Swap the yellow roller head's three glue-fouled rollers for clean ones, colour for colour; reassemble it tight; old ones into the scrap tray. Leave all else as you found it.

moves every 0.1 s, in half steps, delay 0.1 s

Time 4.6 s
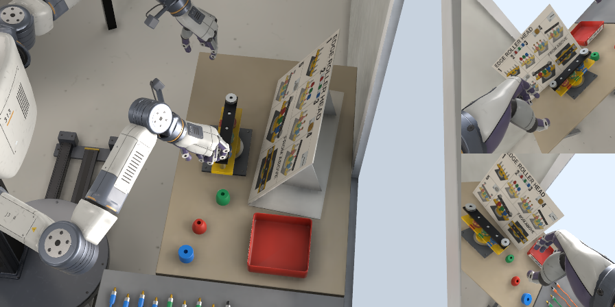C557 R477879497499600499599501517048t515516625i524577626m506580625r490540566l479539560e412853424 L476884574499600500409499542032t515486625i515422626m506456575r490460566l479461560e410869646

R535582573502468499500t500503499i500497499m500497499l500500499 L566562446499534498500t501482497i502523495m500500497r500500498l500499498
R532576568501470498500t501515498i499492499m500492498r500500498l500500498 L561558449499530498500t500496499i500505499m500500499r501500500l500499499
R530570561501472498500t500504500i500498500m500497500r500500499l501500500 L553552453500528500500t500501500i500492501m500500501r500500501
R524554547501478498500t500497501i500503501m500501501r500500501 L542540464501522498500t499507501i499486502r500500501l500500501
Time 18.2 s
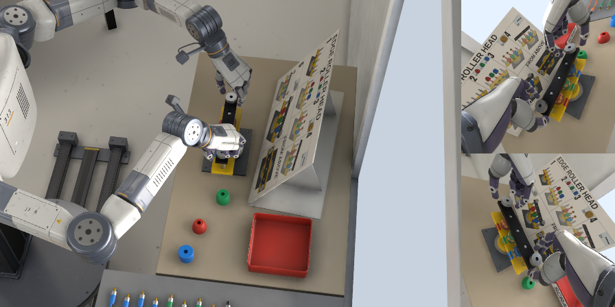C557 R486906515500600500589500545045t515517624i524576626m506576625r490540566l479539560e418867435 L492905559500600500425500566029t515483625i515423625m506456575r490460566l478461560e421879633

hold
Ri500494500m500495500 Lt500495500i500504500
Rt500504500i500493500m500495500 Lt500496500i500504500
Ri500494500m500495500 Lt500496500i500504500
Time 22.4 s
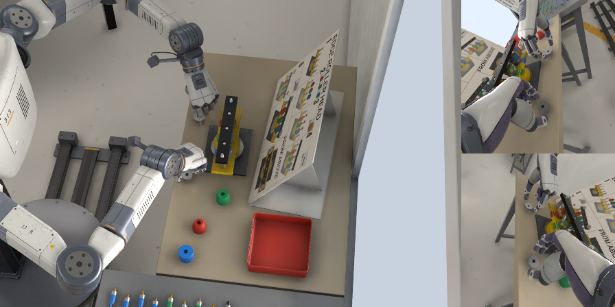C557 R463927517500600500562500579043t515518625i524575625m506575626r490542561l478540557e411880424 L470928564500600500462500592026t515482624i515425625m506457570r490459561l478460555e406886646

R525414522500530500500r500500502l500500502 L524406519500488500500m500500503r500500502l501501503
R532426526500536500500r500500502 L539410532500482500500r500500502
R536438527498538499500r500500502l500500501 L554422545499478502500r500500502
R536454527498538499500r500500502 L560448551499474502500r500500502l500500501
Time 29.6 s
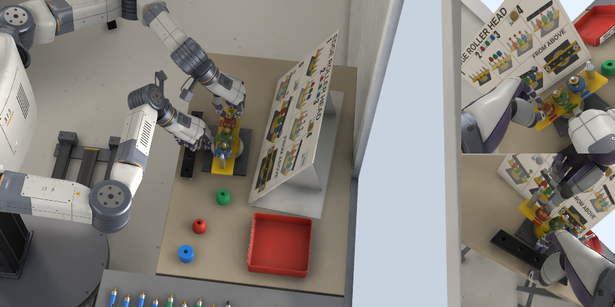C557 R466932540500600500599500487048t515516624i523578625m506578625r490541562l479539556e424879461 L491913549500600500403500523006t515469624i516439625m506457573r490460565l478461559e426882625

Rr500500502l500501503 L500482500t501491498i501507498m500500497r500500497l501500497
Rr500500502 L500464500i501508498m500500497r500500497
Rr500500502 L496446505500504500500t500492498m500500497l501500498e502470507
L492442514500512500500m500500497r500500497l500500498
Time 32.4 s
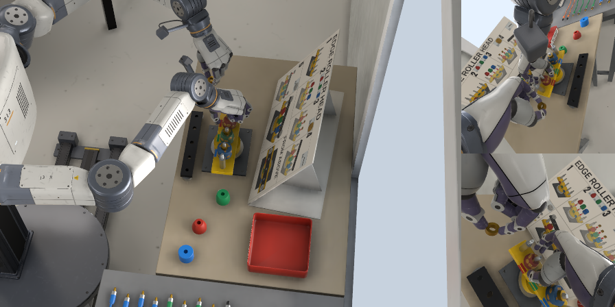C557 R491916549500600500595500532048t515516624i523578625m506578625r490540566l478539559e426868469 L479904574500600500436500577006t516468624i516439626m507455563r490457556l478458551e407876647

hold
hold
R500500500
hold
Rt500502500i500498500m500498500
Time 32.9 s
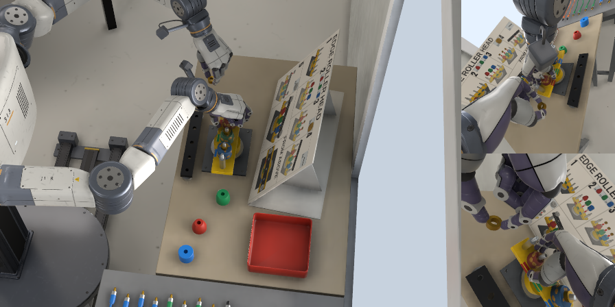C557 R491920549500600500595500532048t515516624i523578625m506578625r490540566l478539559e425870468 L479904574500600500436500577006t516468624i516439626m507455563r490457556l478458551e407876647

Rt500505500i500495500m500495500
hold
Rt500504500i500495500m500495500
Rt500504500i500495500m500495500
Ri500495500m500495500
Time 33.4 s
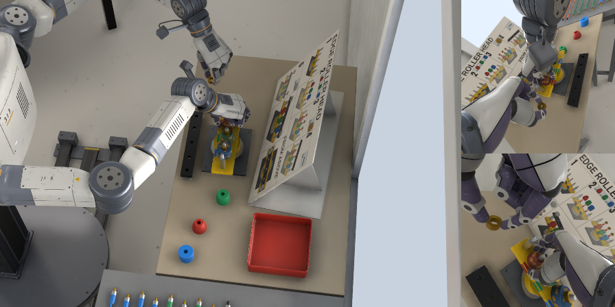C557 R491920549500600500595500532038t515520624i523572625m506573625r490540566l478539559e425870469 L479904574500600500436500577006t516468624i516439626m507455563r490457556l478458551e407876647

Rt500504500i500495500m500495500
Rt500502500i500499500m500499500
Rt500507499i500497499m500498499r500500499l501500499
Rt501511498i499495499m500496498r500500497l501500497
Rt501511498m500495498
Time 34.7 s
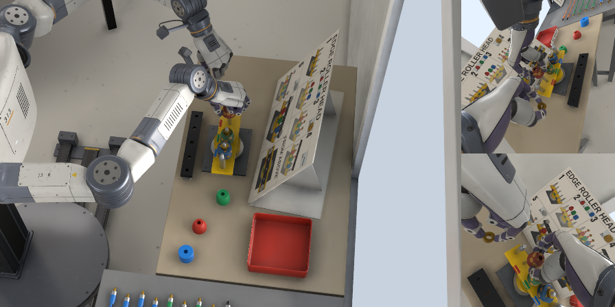C557 R491902548500600500595500531031t515523624i524569625m506569625r490540558l478540553e425859466 L479904574500600500436500577006t516468624i516439626m507455563r490457556l478458551e407876647

R508466407499514502500r500501499l500501498
R510476395499516502500
R509480390500518500500
R508482392500518500500r499501499
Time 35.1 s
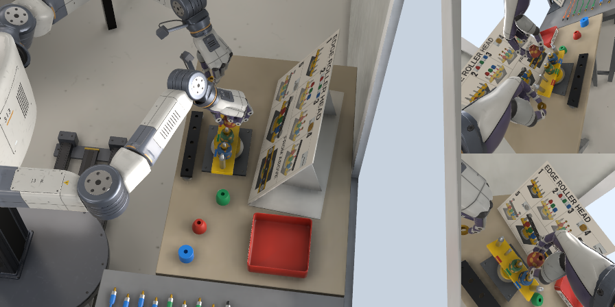C557 R492895528500600500598500521031t515523624i524569625m506569625r490541557l478541551e423854451 L479904574500600500436500577006t516468624i516439626m507455563r490457556l478458551e407876647

R509482390499516502500
R511484391499516502500
R517492392500518500500
R526502395498518499500
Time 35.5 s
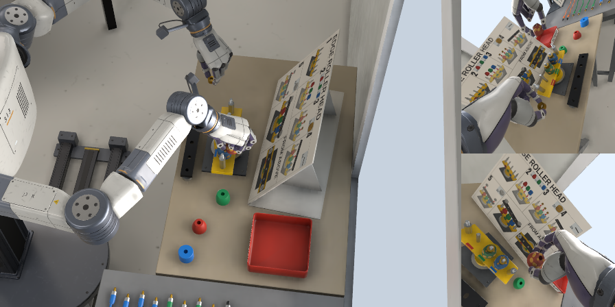C557 R494892509500600500599500511031t515523624i524569625m506569625r490542556l478542551e419853439 L479904574500600500436500577006t516468624i516439626m507455563r490457556l478458551e407876647

R538518405498516499500
R550536414499516502500
R560552428500516500500
R567564442500514500500
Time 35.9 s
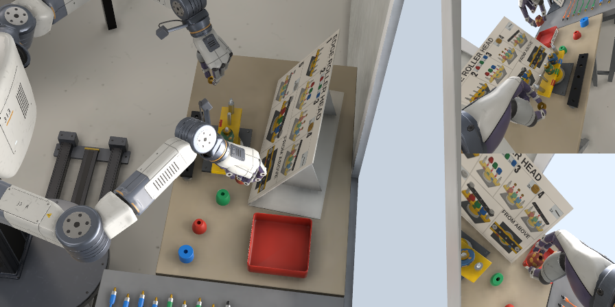C557 R502896487499600500600501497031t515523624i524569625m506569625r490542556l478542551e417856432 L479904574500600500436500577006t516468624i516439626m507455563r490457556l478458551e407876647

R572570454500512500500
R571574462498510499500
R566570467499510498500
R558564473499508498500
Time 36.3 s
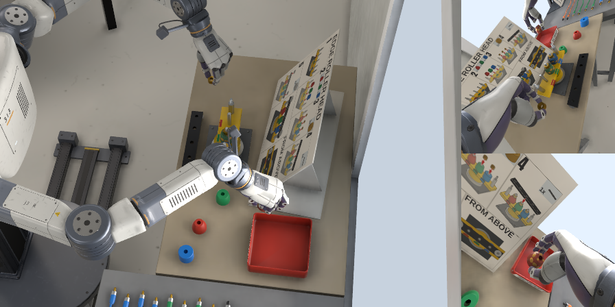C557 R515909478499600500599501490031t515523624i524569625m506569625r490542556l478542551e419862438 L479904574500600500436500577006t516468624i516439626m507455563r490457556l478458551e407876647

R539550482
R518538495
R504524499
R501510502501502498500
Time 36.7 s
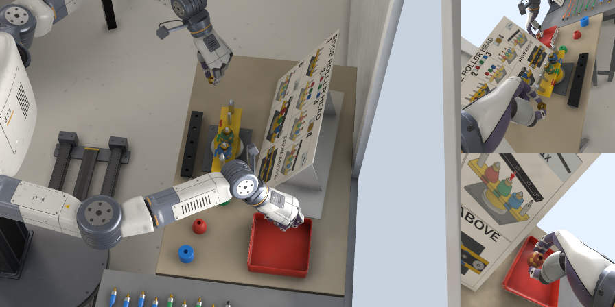C557 R523920474499600500599501486031t515523624i524569625m506569625r490542556l478542551e422868446 L479904574500600500436500577006t516468624i516439626m507455563r490457556l478458551e407876647

hold
hold
hold
R497514503500498500500 Lt500493498i501509497
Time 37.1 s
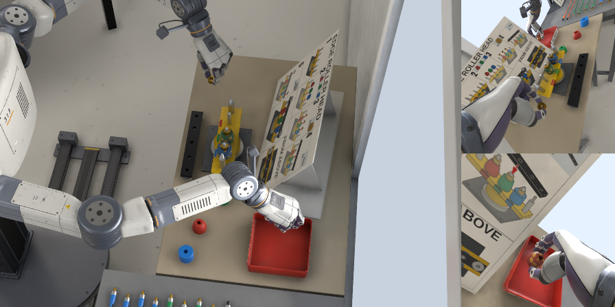C557 R523921474500600500599500485031t515523624i524569625m506569625r490542556l478542551e422868446 L479904574500600500436500577006t516468624i516439626m507455563r490457556l478458551e407876647

R496530505500496500500
R496548505
R499550502 L500500500
R500546500
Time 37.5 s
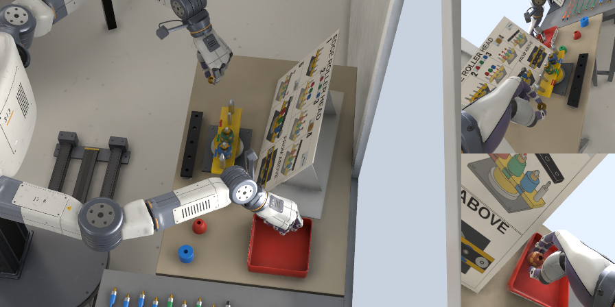C557 R523929475500600500599500487031t515523624i524569625m506569625r490542556l478542551e422872446 L479904574500600500436500577006t516468624i516440625m507455563r490457556l478458551e407876647

R500532500
R500518500
hold
hold
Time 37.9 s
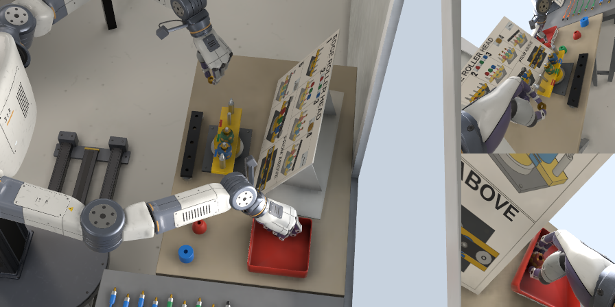C557 R523934475500600500599500487031t515523624i524569625m506569625r490542556l478542551e422875447 L479904574500600500436500577006t516468624i516440625m507455563r490457556l478458551e407876647

hold
R500498500t500506499i500497500m500497499
Rt501500500i500499500m500499500
R500496500t500498500i500502500m500502500
R500494500t500496500i500504500m500504500
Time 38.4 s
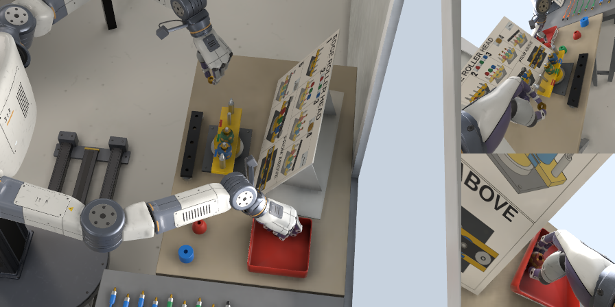C557 R523933475500600500599500487033t516521624i524569625m506569626r490542556l478542551e422875447 L479904574500600500436500577006t516468624i516440625m507455563r490457556l478458551e407876647

R500486500t500494500i500508500m500509500r500499502l500499501
R500474500m500507500r501497503l501497503
R500456500t500498500r500499506l501498505
R496442501r500500504
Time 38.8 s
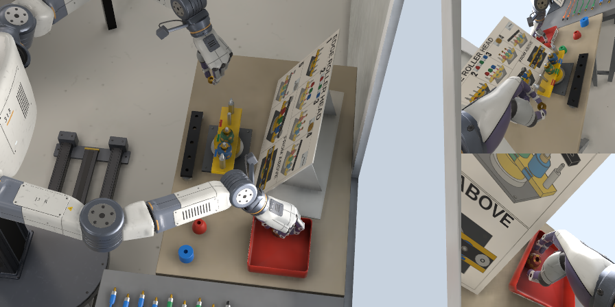C557 R523928475500600500599500487047t516516624i524577625m506578626r490540560l479539554e422872446 L479904574500600500436500577006t516468624i516440625m507455563r490457556l478458551e407876647

R483434501500496500500r500499503
R466438501500490500500r500500502l500500502
R439458503500482500500r500500502
R412482504499474502500r500500502l500500502
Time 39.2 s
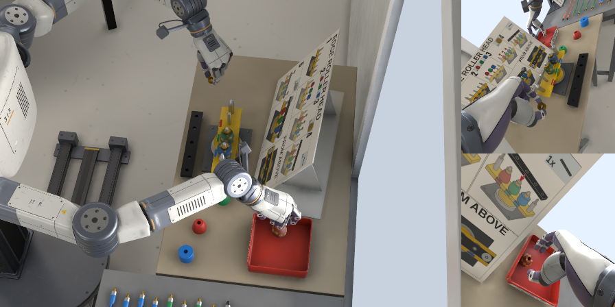C557 R518917475501600500600499491047t516516624i524578625m506578626r490540563l478539557e420867440 L479904574500600500436500577006t516468624i516440625m507455563r490457556l478458551e407876647

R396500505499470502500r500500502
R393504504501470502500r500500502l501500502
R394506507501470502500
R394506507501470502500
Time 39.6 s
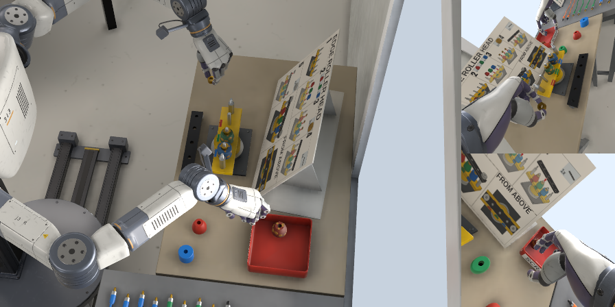C557 R495916477501600500599499514047t516516624i524578625m506578626r490540566l479539559e408866418 L479904574500600500436500577006t516468624i516440625m507455563r490457556l478458551e407876647

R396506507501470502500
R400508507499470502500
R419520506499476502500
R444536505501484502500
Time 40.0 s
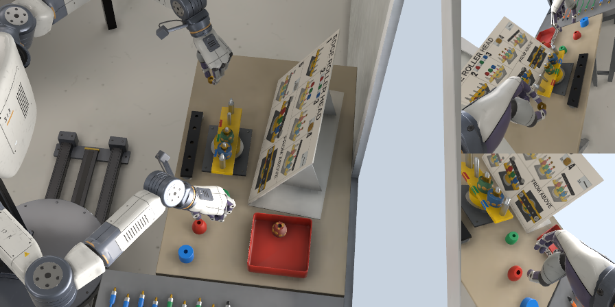C557 R475918478501600499594500533047t516516624i524578625m506578626r490540566l479539559e398867407 L479904574500600500436500577006t516468624i516440625m507455563r490457556l478458551e407876647

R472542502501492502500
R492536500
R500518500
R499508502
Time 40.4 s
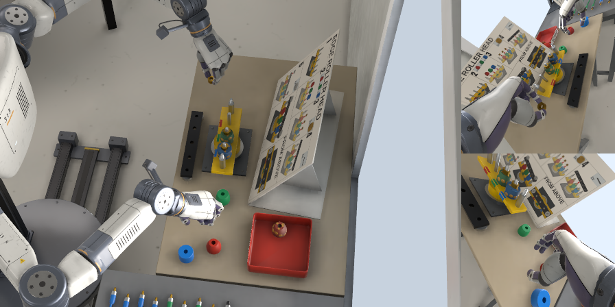C557 R472925478500600500593500536047t516516624i524578625m506578626r490540566l479539559e396870406 L479904574500600500436500577006t516468624i516440625m507455563r490457556l478458551e407876647

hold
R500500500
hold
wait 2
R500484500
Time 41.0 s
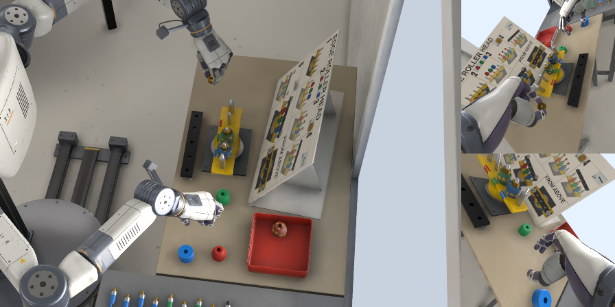C557 R472925478500600500593500536047t516516624i524578625m506578626r490540566l479539559e396870406 L479904574500600500436500577006t516468624i516440625m507455563r490457556l478458551e407876647

R503470497
R516458480
R531460459
R547474437
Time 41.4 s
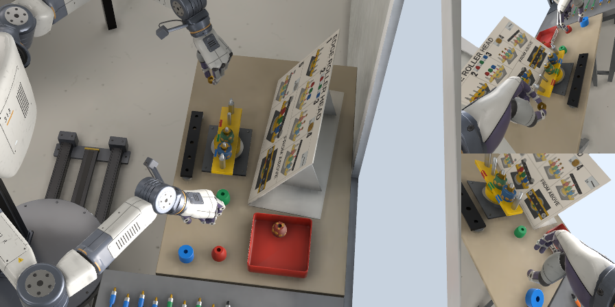C557 R475918475500600500593500536047t516516624i524578625m506578626r490540566l479539559e396867405 L479904574500600500436500577006t516468624i516440625m507455563r490457556l478458551e407876647

R557498425
R553520432
R537536452
R520540475
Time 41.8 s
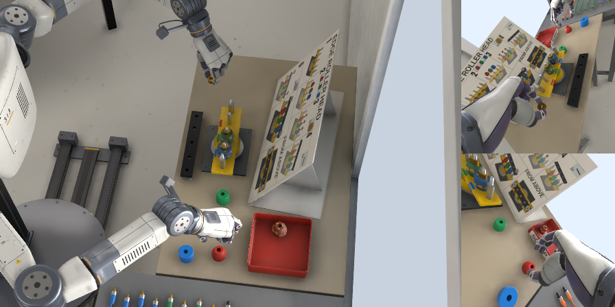C557 R484919463499600500593501536047t516516624i524578625m506578626r490540566l479539559e395867404 L479904574500600500436500577006t516468624i516440625m507455563r490457556l478458551e407876647

R507534492 Lt499492498i501508498
R500520500
hold
hold
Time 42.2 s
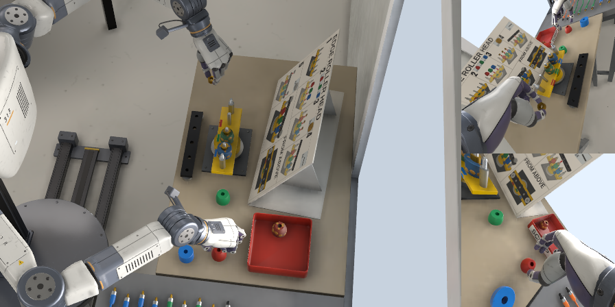C557 R486925460499600500593501536047t516516624i524578625m506578626r490540566l479539559e395870405 L479904574500600500436500577006t515468624i516439626m507455563r490457556l478458551e407876647

hold
hold
R497510497t499498500i500502500m500501500
R494522492
R492536491
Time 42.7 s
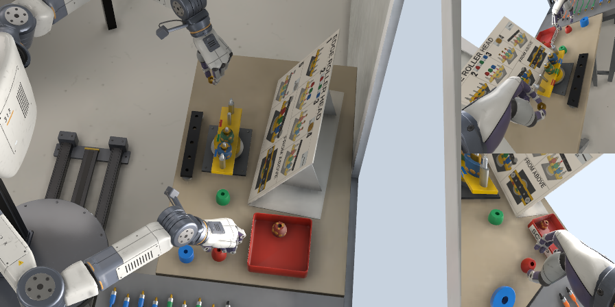C557 R485926460500600500593500536049t515515624i524578625m506579626r490540566l479539559e395870405 L479904574500600500436500577006t515468624i516439626m507455563r490457556l478458551e407876647

R496540493
R497536497
R498528499
R499516502
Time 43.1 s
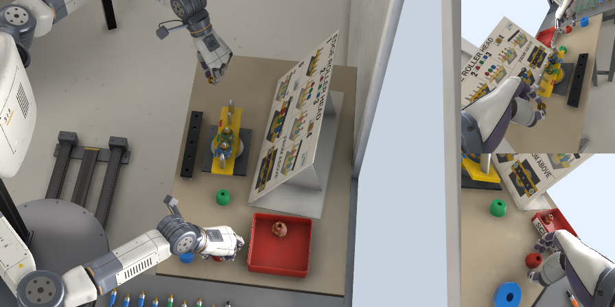C557 R484934459500600500593501536050t515514624i524579625m506579626r490540566l479539559e394874404 L479904574500600500436500577006t515468624i516439626m507455563r490457556l478458551e407876647

hold
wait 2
Rt500505500i500495500m500495500
hold
Rt500505500i500495500m500495500
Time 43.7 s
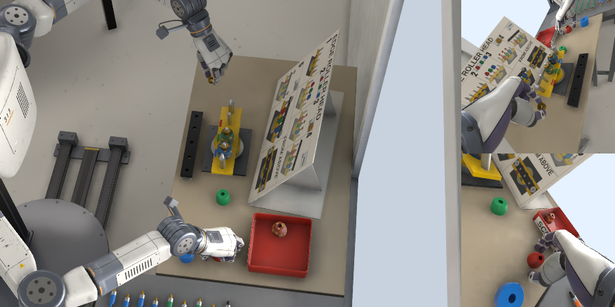C557 R484934459500600500593500536045t515516624i524577625m506576626r490540566l479539559e394874405 L479904574500600500436500577006t515468624i516439626m507455563r490457556l478458551e407876647

Rt500504500i500495500m500495500
Rt500504500i500495500m500495500
Rt500504500i500495500m500495500
Rt500504500i500495500m500494500
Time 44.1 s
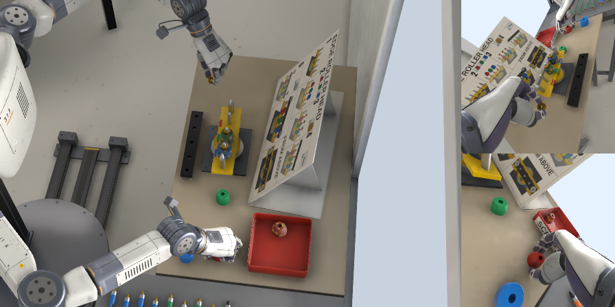C557 R484934459500600500593500536035t515521624i524571625m506571626r490540566l479539559e394874404 L479904574500600500436500577006t515468624i516439626m507455563r490457556l478458551e407876647

Rt501500500i500499500m500499500
Rt500505499i499498499m500498498 Lt501492498i501508497
Rt501510498i499497499m500496498r500500498l500500498
Rt501513498i499495499m500495498r500500497
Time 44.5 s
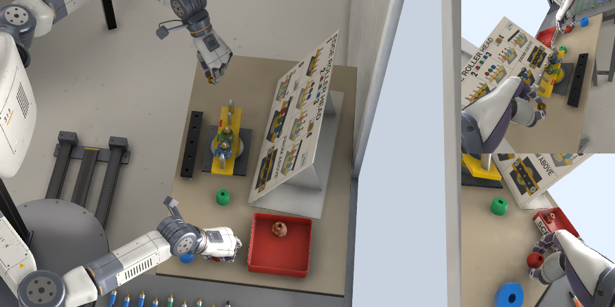C557 R484934459500600500593500536033t515522624i524569625m506569625r490540565l479539559e394874404 L479904574500600500436500577006t515468624i516440625m507455563r490457556l478458551e407876647

Rr500500497l501500497
R500492500i500494499m500494499r500500497
R500478500t500511498r500500497l501501497
R501458504m500493498r500500497
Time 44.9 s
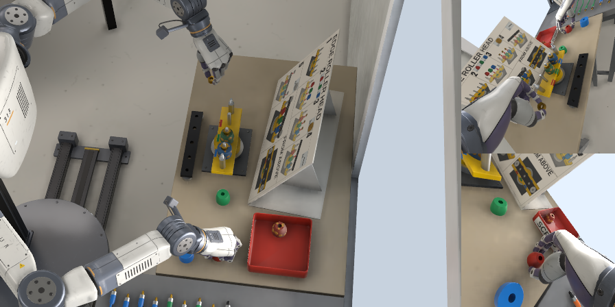C557 R484933459500600500593501536032t515523624i524569625m506569626r490540562l479539555e394873404 L479904574500600500436500577006t515468624i516440625m507455563r490457556l478458551e407876647

R502440515
R503428534r500501497l500500498
R504426559
R504432578500502500500
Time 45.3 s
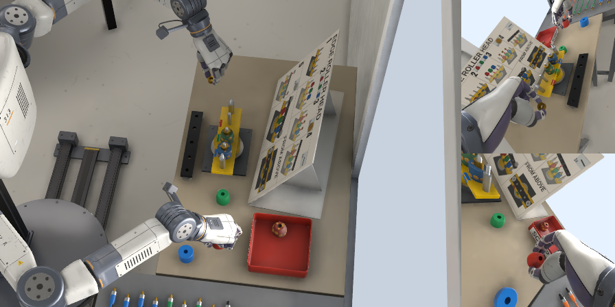C557 R485920465500600500593500536032t515522625i524569625m506569626r490540558l479540553e397868406 L479904574500600500436500577006t515468624i516440625m507455563r490457556l478458551e407876647

R506434587r500501498l500501499
R505438589
R506440593
R506450595r499501499l500501499
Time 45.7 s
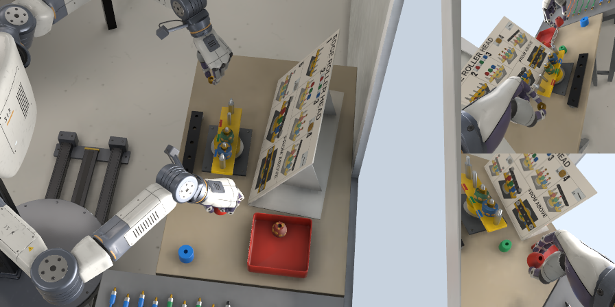C557 R486907483500600500594500535032t515522625i524569625m506569626r490541557l479541552e406863415 L479904574500600500436500577006t515468624i516440625m507455563r490457556l478458551e407876647

R507460600500502500500e548470566
R507474604e546474572
R507482606500502500500
R508488609
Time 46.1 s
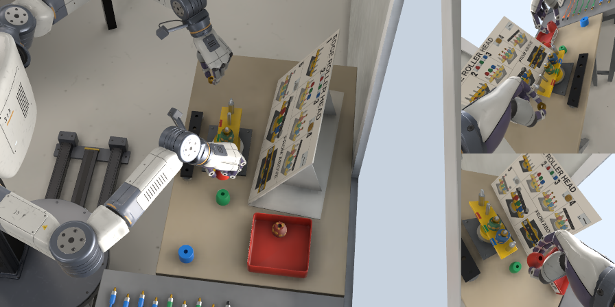C557 R487901502500600500594500534032t515522625i524569625m506569626r490542556l478542551e413858425 L479904574500600500436500577006t515468624i516440625m507455563r490457556l478458551e407876647

R508494609500502500500
R506496608
R506496608501502498500
R506494608
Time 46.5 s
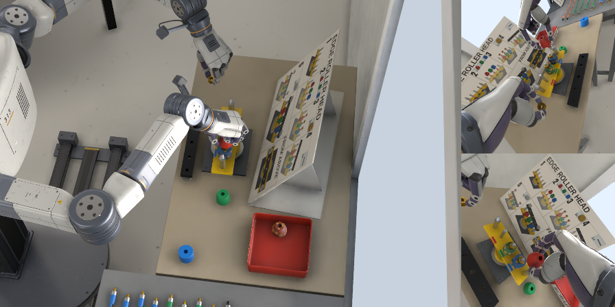C557 R489899526499600500594501533032t515522625i524569625m506569626r490542556l478542551e422856447 L479904574500600500436500577006t515468624i516440625m507455563r490457556l478458551e407876647

R506494610501502498500
R505504597500502500500
R505520576
R503530547
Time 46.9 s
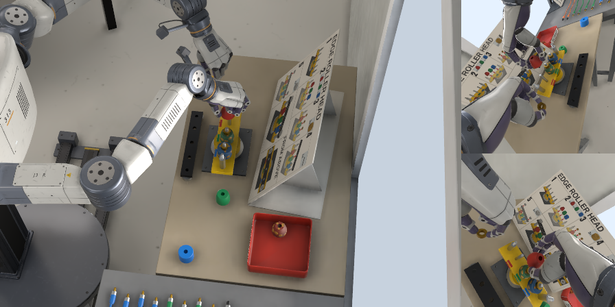C557 R490900545499600500595501532032t515522625i524569625m506569626r490542556l478542551e425855463 L479904574500600500436500577006t515468624i516440625m507455563r490457556l478458551e407876647

R502532521
R501524502
hold
hold
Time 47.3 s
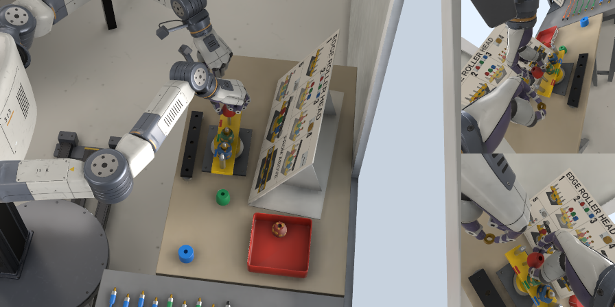C557 R491905549500600500595500532032t515522625i524569625m506569626r490542556l478542551e426858469 L479904574500600500436500577006t515468624i516440625m507455563r490457556l478458551e407876647

R500500500
hold
Rt501512497m500494498r500501500
hold
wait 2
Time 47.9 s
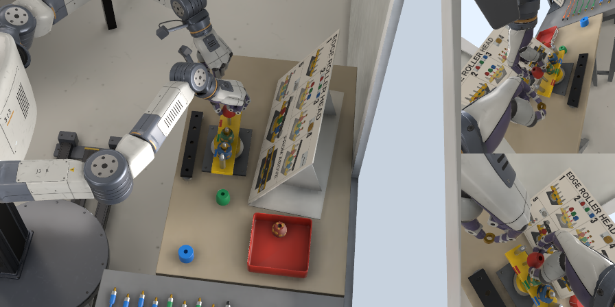C557 R491905549500600500595500532032t515523624i524569625m507569626r490543556l478542551e426858469 L479904574500600500436500577006t515468624i516440625m507455563r490457556l478458551e407876647

R502502501
R502506501
R502510501
R500510500
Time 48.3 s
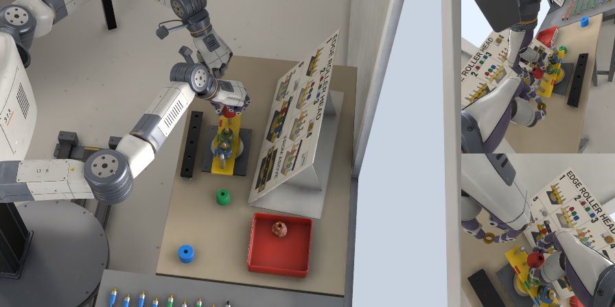C557 R491906549500600500595500532032t515523624i524569625m507569626r490543556l478542551e426859469 L479904574500600500436500577006t515468624i516440625m507455563r490457556l478458551e407876647

R500510500
R500510500
R500510500
R500512500
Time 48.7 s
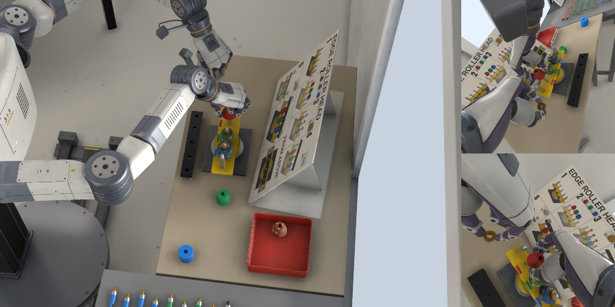C557 R491908549500600500595500532032t515522624i524568625m507569626r490543556l478542551e426860469 L479904574500600500436500577006t515468624i516440625m507455563r490457556l478458551e407876647

R500512500
R500512500
R500510500
R500512500
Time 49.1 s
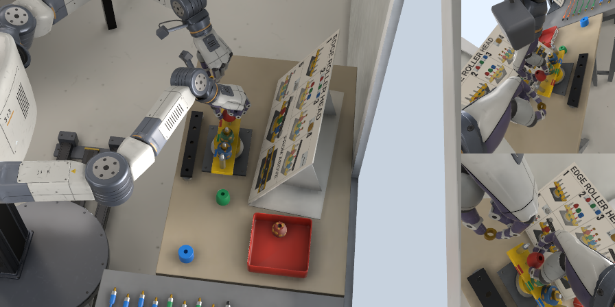C557 R491911549500600500595500532032t515523624i524568625m507569626r490543556l478542551e426861469 L479904574500600500436500577006t515468624i516440625m507455563r490457556l478458551e407876647

R500512500
R500512500
R500510500
R500510500t502512498
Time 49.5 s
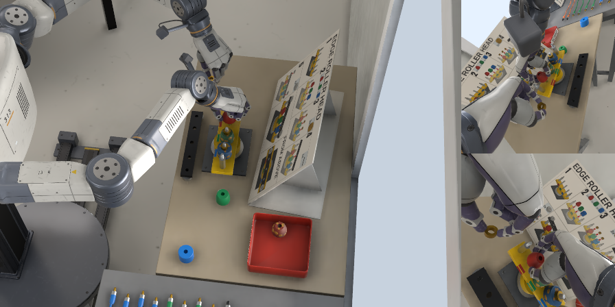C557 R491913549500600500595500532032t515523624i524568625m507569626r490543556l478542551e426862469 L479904574500600500436500577006t515468624i516440625m507455563r490457556l478458551e407876647

R500510500
R500512500
R500512500
R500512500
